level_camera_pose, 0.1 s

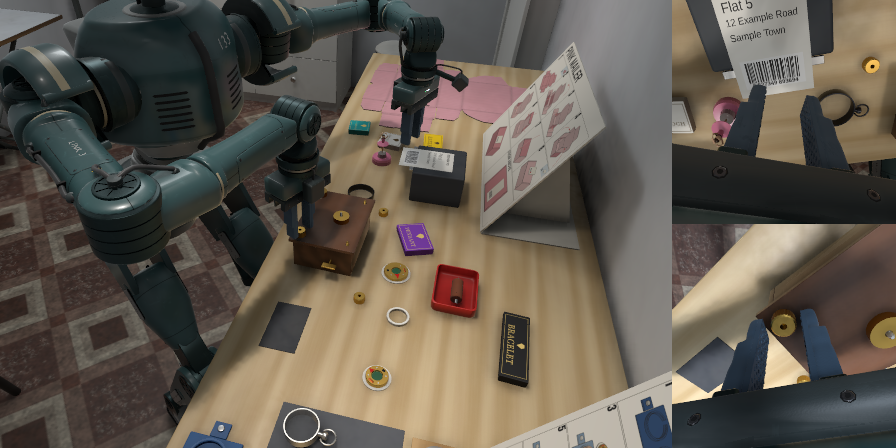R -54 556 673, 0 100 0, 65 0 76, 28. L 167 512 926, 0 100 -1, -59 -1 -80, 30. Base. Camera 646, 1 63 77, 100 -2 0
R486639418500600500565500576028 L542628481500600499441499420030 B500500500

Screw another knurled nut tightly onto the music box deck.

R485633416500600500558500582031 L538628472500600499447499415030
